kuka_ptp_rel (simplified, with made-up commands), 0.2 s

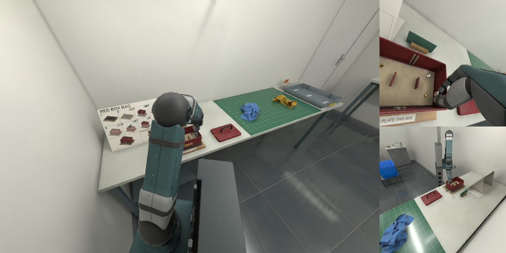R joints 99 26 107 18 -8, -20 -546 100, -6 14 -99, -5 -99 -14, 4, tips 16 33 124, 16 59 126, 7 45 63. Torso joints 563. Base. Head -83 41. Camera -50 89 723, 9 -75 -66, -99 -12 0

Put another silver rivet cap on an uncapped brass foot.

PTP_REL {A1 -0.55, A2 1.92, A3 0.89, A4 -2.72, A5 0.05}
GRIP(0.5)
SET_thumb({thumb_x 1.4, thumb_y 1.0, thumb_z -1.1})
